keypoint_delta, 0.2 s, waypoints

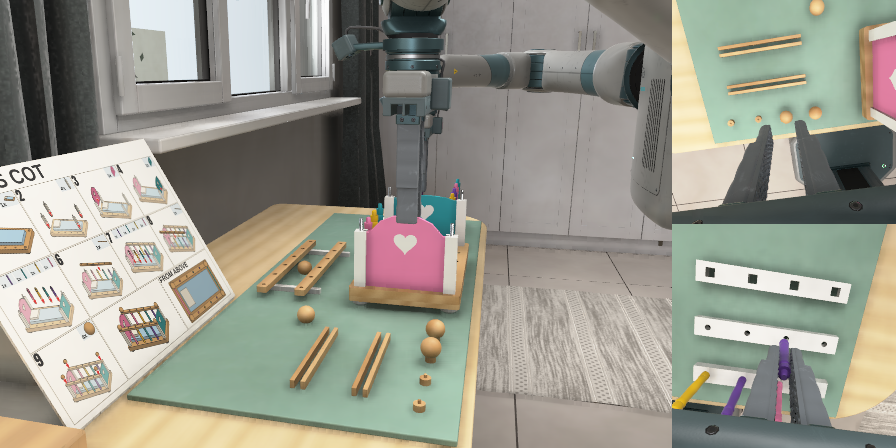R 196 262 1397, 0 100 0, 25 0 97, 12. L 89 167 731, 0 100 0, 25 0 97, 26. Base. Camera 374, 0 24 97, 100 0 0

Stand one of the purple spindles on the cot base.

R486444463503499514498499491 L500500499499500500499500500 B500501500
